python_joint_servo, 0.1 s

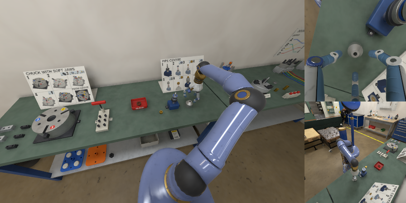R joints 57 51 61 77 -44 77 -4, 557 -219 105, 1 -1 -100, 99 13 1, 74, tips 0 -44 147, 39 23 146, -39 22 146. Torso joints 463. Base. Head -5 47. Camera 19 144 667, 68 -6 -73, -9 -100 0
arm.servo_j([1.001, 0.883, 1.063, 1.342, -0.771, 1.340, -0.068])
arm.gripper.move(0.074)
arm.move_thumb(0.000, -0.044, 0.147)
arm.move_index(0.039, 0.023, 0.146)
arm.move_middle(-0.039, 0.022, 0.146)
torso.move(0.463)
base.move(0.000, 0.000, 0.000)
head.move(-0.093, 0.822)

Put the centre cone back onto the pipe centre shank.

arm.servo_j([1.000, 0.894, 1.052, 1.358, -0.779, 1.314, -0.059])
arm.move_thumb(0.000, -0.045, 0.147)
arm.move_index(0.040, 0.023, 0.146)
